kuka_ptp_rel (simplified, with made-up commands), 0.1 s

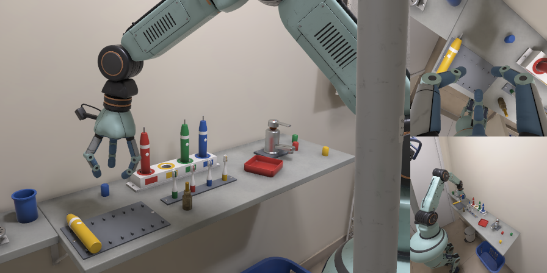R joints -32 30 89 -4 46 120, 480 314 127, 12 10 -99, 8 -99 -9, 53, tips 0 -34 147, 30 17 146, -30 17 147. Torso joints 277. Base. Camera -253 635 466, 73 -60 -31, -63 -78 1

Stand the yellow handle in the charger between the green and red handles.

PTP_REL {A1 -1.09, A2 4.45, A3 -6.95, A4 0.90, A5 6.12, A6 1.46}
GRIP(52.8)
